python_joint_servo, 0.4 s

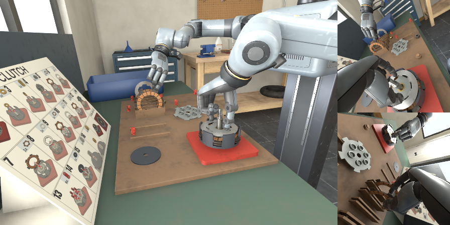R joints 67 76 -68 116 80 -37 -29, 627 -156 119, 49 -10 -87, 21 98 0, 5, tips 25 27 124, 25 62 124, 6 35 76, -12 33 68. L joints 47 64 -38 106 101 -71 -37, 559 163 90, 0 0 -100, -17 99 0, 28, tips 17 -16 124, 26 -76 125, 6 -44 75, -13 -40 67. Torso joints 579. Base. Camera 849 542 310, -35 -86 -38, -92 40 -6
right.servo_j([1.164, 1.333, -1.187, 2.018, 1.391, -0.653, -0.509])
right.gripper.move(0.005)
right.move_thumb(0.025, 0.027, 0.124)
right.move_index(0.025, 0.062, 0.124)
right.move_middle(0.006, 0.035, 0.076)
right.move_ring(-0.012, 0.033, 0.068)
left.servo_j([0.818, 1.110, -0.656, 1.846, 1.755, -1.242, -0.641])
left.gripper.move(0.028)
left.move_thumb(0.017, -0.016, 0.124)
left.move_index(0.026, -0.076, 0.125)
left.move_middle(0.006, -0.044, 0.075)
left.move_ring(-0.013, -0.040, 0.067)
torso.move(0.579)
base.move(0.000, 0.000, 0.000)

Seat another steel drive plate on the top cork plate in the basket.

right.gripper.move(0.004)
right.move_ring(-0.013, 0.033, 0.068)
left.servo_j([0.806, 1.110, -0.653, 1.845, 1.756, -1.232, -0.652])
left.move_thumb(0.017, -0.016, 0.123)
left.move_middle(0.006, -0.044, 0.076)
left.move_ring(-0.013, -0.039, 0.067)
